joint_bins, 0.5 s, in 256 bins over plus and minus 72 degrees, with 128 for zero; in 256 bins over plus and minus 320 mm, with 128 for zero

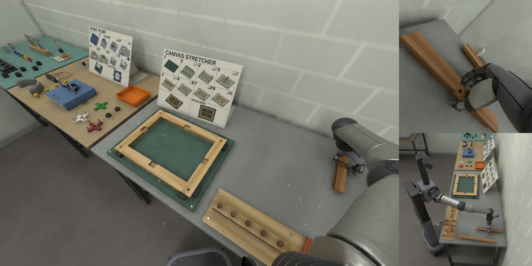R joints 102 68 41 49 -96 -80 118, 362 -643 10, 0 -1 -100, -70 -71 0, 44, tips 13 11 104, 18 68 105, 3 68 105, -10 68 102. Torso joints 775. Base. Head -8 49. Camera 128 -14 587, 65 -9 -76, -14 -99 0

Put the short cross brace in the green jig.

128 128 128 128 129 128 128 141 128 128 128 128 128 128 128 128 128 128 128 128 128 128 128 128 128 128
